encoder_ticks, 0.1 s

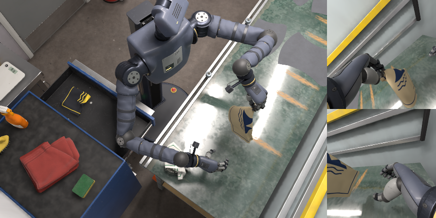R joints 33 35 -32 94 75 -45 29, 604 -94 163, -2 79 -61, 98 13 13, 62, tips 15 8 125, 21 85 125, 4 85 125, -13 86 122, -27 88 109. L joints 91 35 -65 113 55 -105 73, 545 122 367, 13 2 -99, -98 -13 -13, 0, tips 14 -50 120, 22 -58 125, 4 -57 125, -12 -53 122, -28 -55 110. Torso joints 708. Base. Camera 697 -503 1581, -31 23 -92, 63 78 -2
2429,2444,1689,3118,2897,1535,2372,62,15,8,125,21,85,125,4,85,125,-13,86,122,-27,88,109,3087,2443,1303,3337,2674,856,2876,0,14,-50,120,22,-58,125,4,-57,125,-12,-53,122,-28,-55,110,708,0,0,2048

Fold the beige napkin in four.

2429,2444,1689,3119,2897,1535,2372,62,15,8,125,21,85,125,4,85,125,-13,86,122,-27,88,109,3087,2443,1303,3337,2674,856,2876,0,21,-79,101,20,-35,115,4,-46,119,-12,-52,122,-28,-55,110,708,0,0,2048
